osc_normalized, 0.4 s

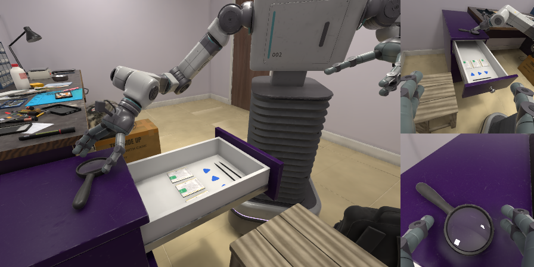R 663 -538 167, 71 -31 -63, -34 -94 9, 101, tips 0 -60 145, 12 58 146, -12 58 146. L 448 80 345, 33 -79 -52, -89 -44 11, 126, tips 0 75 145, 12 -74 147, -12 -74 147. Camera 1001 -160 423, -88 -24 -42, -25 97 -3

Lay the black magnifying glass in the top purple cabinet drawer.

[-0.004, -0.005, -0.075, 0.000, 0.000, 0.000, -0.61, 0.000, 0.000, 0.000, 0.000, 0.000, 0.000, 0.000, 0.000, 0.000, 0.000, 0.000, 0.000, 0.000, 0.000, 0.000, -1.00, 0.000, 0.000, 0.000, 0.000, 0.000, 0.000, 0.000, 0.000, 0.000]
